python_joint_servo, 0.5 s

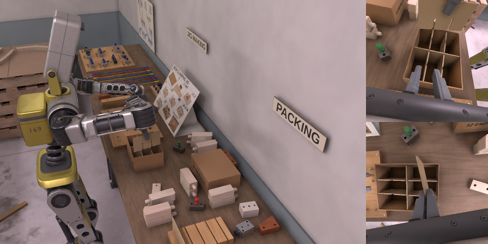R joints 102 19 -109 113 -100 70 84, 398 -16 175, 24 5 -97, 21 -98 0, 2. L joints 35 52 -42 102 -79 68 -63, 422 146 134, 1 -74 -67, -100 1 -3, 25. Torso joints 476. Base. Camera 110 -1416 1136, 27 81 -53, 95 -32 0
right.servo_j([1.788, 0.333, -1.904, 1.970, -1.740, 1.213, 1.468])
right.gripper.move(0.002)
left.servo_j([0.606, 0.908, -0.739, 1.774, -1.387, 1.190, -1.107])
left.gripper.move(0.025)
torso.move(0.476)
base.move(0.000, 0.000, 0.000)

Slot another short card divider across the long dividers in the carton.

right.servo_j([1.757, 0.273, -1.912, 1.939, -1.779, 1.187, 1.444])
right.gripper.move(0.003)
left.servo_j([0.606, 0.909, -0.739, 1.774, -1.386, 1.190, -1.107])
